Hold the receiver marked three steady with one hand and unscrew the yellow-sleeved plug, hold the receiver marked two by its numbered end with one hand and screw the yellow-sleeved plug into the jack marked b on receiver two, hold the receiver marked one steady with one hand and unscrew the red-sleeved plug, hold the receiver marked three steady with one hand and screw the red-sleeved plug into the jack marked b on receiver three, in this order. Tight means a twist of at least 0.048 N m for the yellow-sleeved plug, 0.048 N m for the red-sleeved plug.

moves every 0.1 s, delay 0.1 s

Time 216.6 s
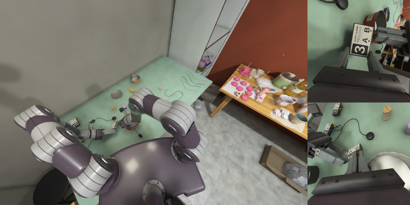C556 R430691330428568511536523591007e490586311 L423699315569566530571431488054e387592293

hold
hold
hold
R503498499504498499500
R504498499507496498500
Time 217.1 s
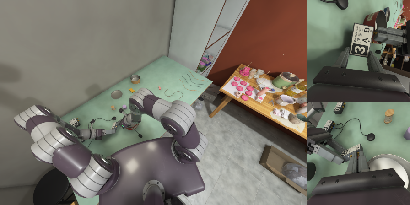C556 R430691330428568511532519593007e490586311 L423699315569566530571431488054e387592293

R503499500509493498500
R502499500511490498500
R502499500509492499500
R501499500505495499500
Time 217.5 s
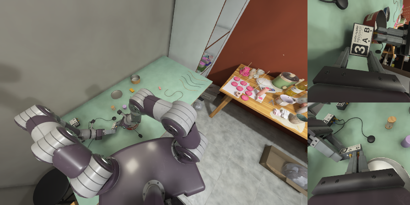C556 R430691330428569513521504598007e490586310 L423699315569566530571431488054e387592293

R501499500505496499500
R502499500506495499500e498499502 Le501500500
R503499500506494499500
R503500500506494499500
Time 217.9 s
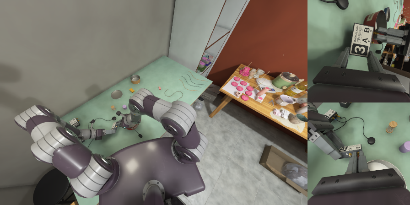C556 R430691330428569513514496599007e490586310 L423699315569566530571431489054e387592293

R502500499506494499500
R501500499506494499500
R501499498507494499500
R501499499507495499500
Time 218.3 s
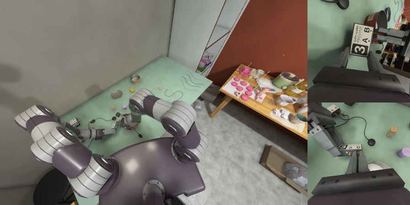C556 R430692330428568513504487599007e490587310 L423700315568567530572431489054e387592293

R500499500506495499500
hold
R501500499490509502500
R501500499477522504500
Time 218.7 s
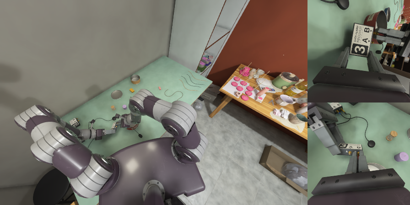C556 R430692330428568513501482598007e490587310 L422700315568566530572431489054e387592293

R501499499471528505500
R501499498470529506500
R501499498470529506500
R501499498472526505500
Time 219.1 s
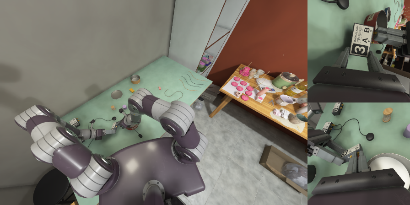C556 R430692330428568513541526587007e489586310 L423700315568567530572431489054e387592293

R502498498483516503500
R504497498
hold
hold
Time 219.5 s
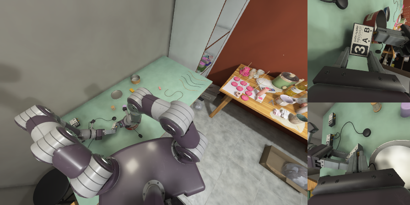C556 R430691329428568513556545570007e488586311 L423699315569566530571431488054e387592293

R502498499
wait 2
R503498499
R503498499501498500500
R503498499508492499500
R503498500516485497500
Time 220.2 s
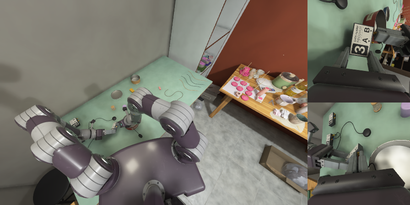C556 R430691329428568513555544571007e488585311 L423699315569566530571431488054e387592293

R503498500520481496500
R503498500519482497500
R503498499512489498500
hold
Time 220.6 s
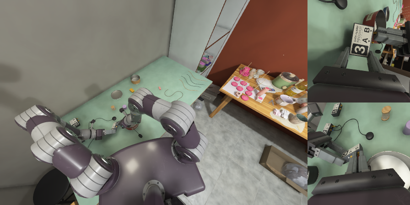C556 R430691329428568513537521591007e489586310 L423699315569566530571431488054e387592293

hold
hold
hold
R503497500503498500500
R503497500506495499500
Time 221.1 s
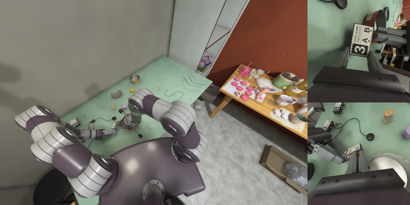C556 R430691329428569513534518592007e489586310 L423699315569565530571431487054e387592293

R503497500509492498500
R502498500511490498500
R502498500509492499500
R501498500506495499500
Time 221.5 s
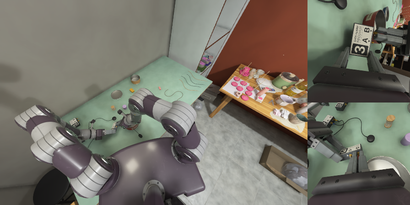C556 R430691329429569513524506597007e490586310 L423699315570565530571430487054e387592293

R501498500505495499500
R502498500506494499500
R503499500507494499500
R502500500507494499500
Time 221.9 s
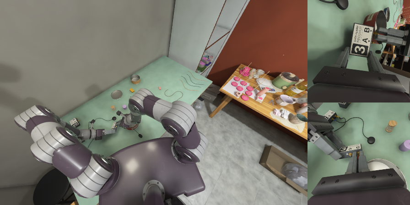C556 R430691330429569513516497599007e490586310 L423699315569566530571431489054e387592293

R501499499506494499500
R501499498506494499500
R501499498506494499500
R500498499507494499500
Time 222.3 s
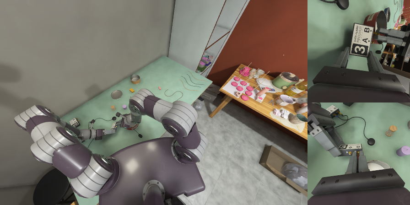C556 R431691330429569514507487599007e490586309 L423699315569566530572431489054e387592293

R500499500507494499500
hold
R501500500490509502500
R501499500477522505500
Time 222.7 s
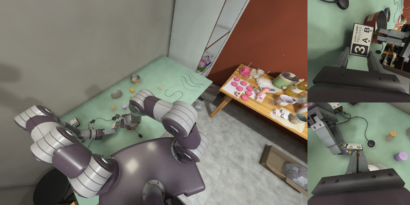C556 R430691330429569514499479598007e490586309 L423699315569566530572431489054e387592293

R501499499471528506500
R501499498470529506500
R501499499471528505500
R501499499473526505500
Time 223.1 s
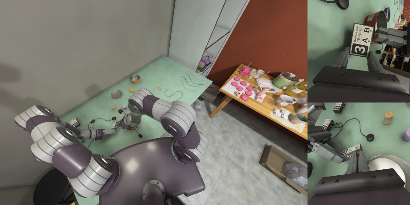C556 R430691329428568514541526587007e489586310 L423699315569566530572431489054e387592293

R503497499483517503500
R504496498
R503497499
hold
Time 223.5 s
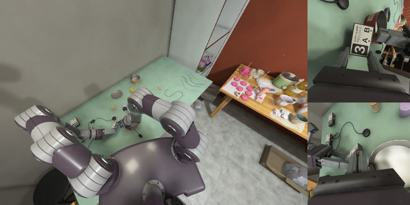C556 R431691329429569514556544570007e489585310 L423699315569566530571431489054e387592293

R501499499500500501500
hold
hold
hold
R502498499501499500500
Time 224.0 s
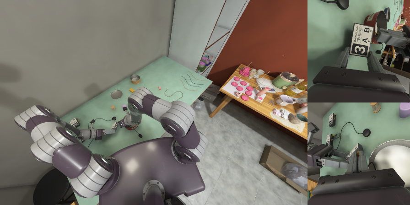C556 R431690329428568514556544570007e489585310 L423699315569566530571431489054e387592293

R502498500508492498500
R502499500516485497500
R502499500519482497500
R502499499518483497500
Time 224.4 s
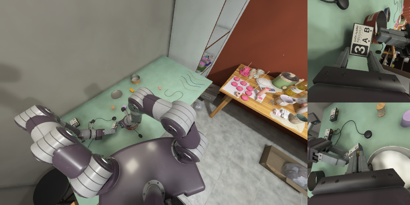C556 R431690329429569514545530584007e489585310 L423699315569566530571431489054e387592293

R501499499511490498500
hold
R501499500500499500500
hold
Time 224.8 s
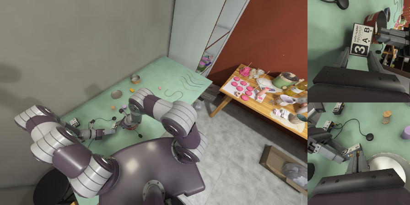C556 R431690329428568514534517592007e490585310 L423699315569566530572431489054e387592293

hold
hold
R501500499503496499500
R500501499506492499500
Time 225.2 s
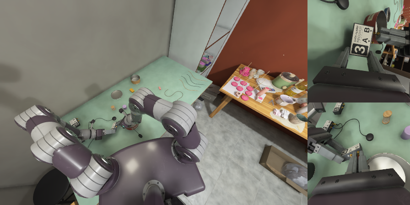C556 R431690330428569513533517593007e490585310 L423699315569566530572431489054e387592293

R500501500508491499500
R500500500509491499500
R500499500510490499500
R500499499510490498500
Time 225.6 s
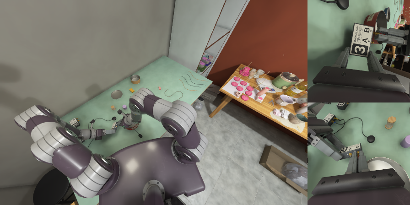C556 R431691330428568512518502598007e490586310 L423699315569566530571431489054e387592293

R501500499509492498500
R501500499508493499500
R500500500507493499500
R500500500508492499500
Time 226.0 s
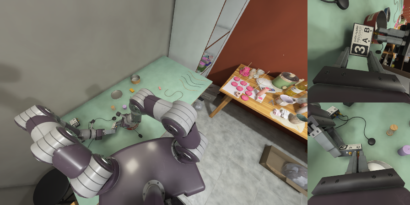C556 R430691330428569512507490599007e490586310 L423699315569566530572431489054e387592293

R500501500508492499500
R500501500505495499500
R500500499492508501500
R500500498477522504500
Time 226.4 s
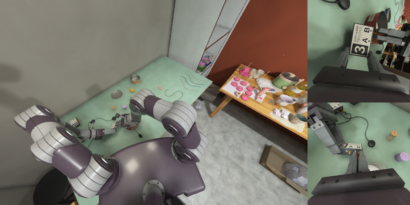C556 R430692330428569512500483599007e491587310 L422700315568567530572431490054e387592293

R500500498470528505500
R500500499469530505500
R500500499469530505500
R500499499472528505500
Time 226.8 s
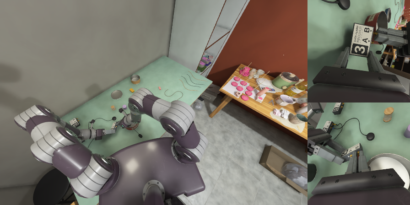C556 R430692330428569511540527588007e489586311 L422700315568567530572431490054e387592293

R501498499483518503500
R502498499494506501500
R503498499
R502499500
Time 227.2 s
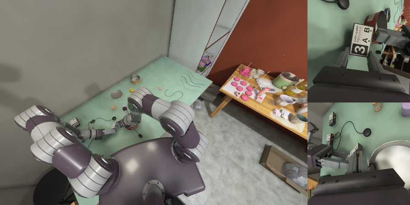C556 R430691329428569512555546570007e488586311 L423700315568566530572431489054e387592293

hold
hold
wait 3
R501499499502499500500
R500499500504497500500
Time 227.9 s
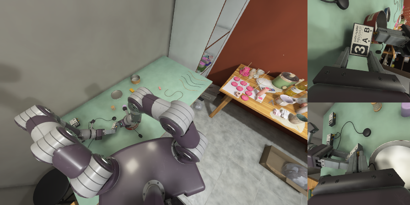C556 R430691329428569512555546570007e489586311 L423699315569566530572431489054e387592293

R500500500507493499500
R501500500512489498500
R500500500517484497500
R500500500521480497500
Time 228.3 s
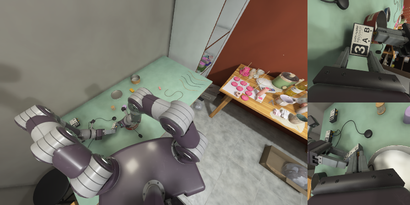C556 R430692330428568512548536580007e489586311 L423700315569566530572431489054e387592293

R501500500524477496500
R501500500526476496500
R501500500526475496500
R500499500524477496500
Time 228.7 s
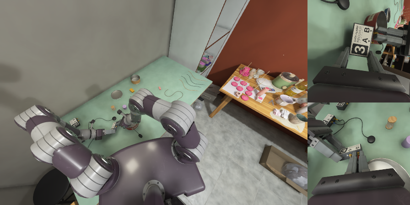C556 R430692330428568512518502598008e490587310 L422700315568567530572431490054e387592293

R500499500515486498500
hold
hold
R501500499488511502500
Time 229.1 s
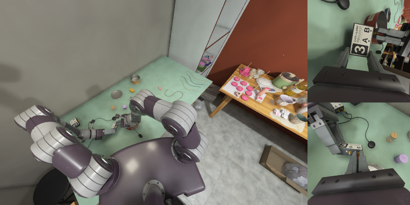C556 R429692330428568512496478597007e491587310 L422700315568567530572431490054e387592293

R502500499477522504500
R501499499474525504500
R501499499473526504500
R501499498473526504500
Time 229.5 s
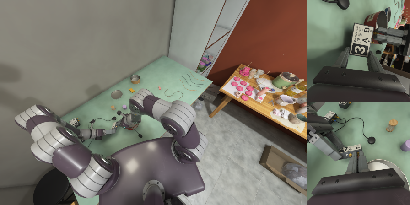C556 R430692330428568512522506597007e490587310 L423700315568567530572431490054e387592293

R501500498473526505500
R500499499474525505500
R501499499475523504500
R502498499485514502500
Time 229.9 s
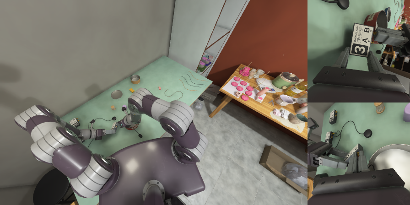C556 R430692330428568512554545571007e488586311 L423700315568567530572431489054e387592293

R503497499495505501500
hold
R502498499
hold
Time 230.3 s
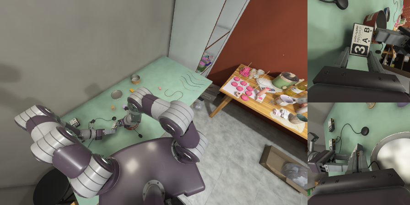C556 R430691329428568512562555556007e488586311 L423699315569566530571431488054e387592293

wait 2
R501499499484515503500
R500499499468531505500
R499499500463536506500
R500499500462536506500
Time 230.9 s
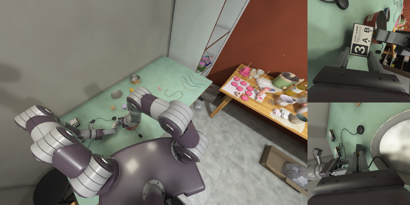C556 R429691329428568512569570516007e487586311 L423699315569566530571431489054e387592293

R501498499462536507500
R501498499465533506500
R501499500478520504500
hold
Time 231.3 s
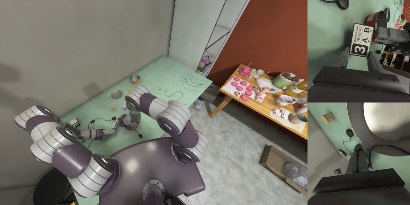C556 R429691329428568512553565446007e486585312 L423699315569566530571431489054e387592293

R501499499499501500500
hold
R501499499500501500510
R501499499500500500506
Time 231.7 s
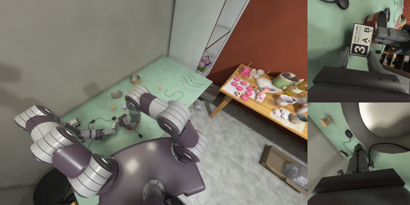C556 R429691329428568512551564443012e486585313 L423699315569566530571431489054e387592293

R501499500503497500500
R501500501517484498500
R502500501532470495500
R502500500538464494500
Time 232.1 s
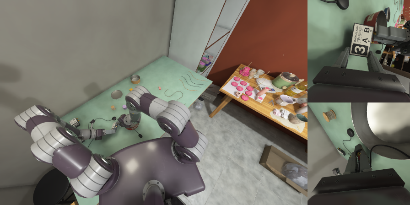C556 R429691330428568512561571465013e486585313 L423699315569566530572431489054e387592293

R501500499539463493500
R501499499539463493500
R501498500539463494500
R502499500539464494500
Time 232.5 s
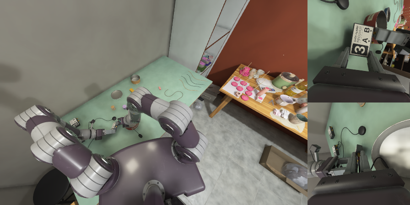C556 R429691330428568512565561545013e488586312 L423699315569566530571431489054e387592293

R502499499539463494500
R501499499539463493500
R501499499539463494500e502501498
R501499499539462494500
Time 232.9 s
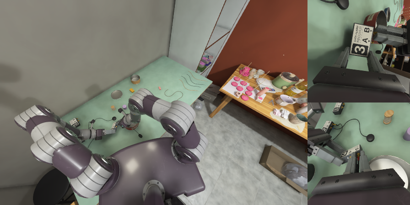C556 R429691330428568512527511596013e489587310 L423699315569566530571431489054e387592293

R501499499539463493500
R502499499540463493500
R502499499540463494500
R501499500539463494500
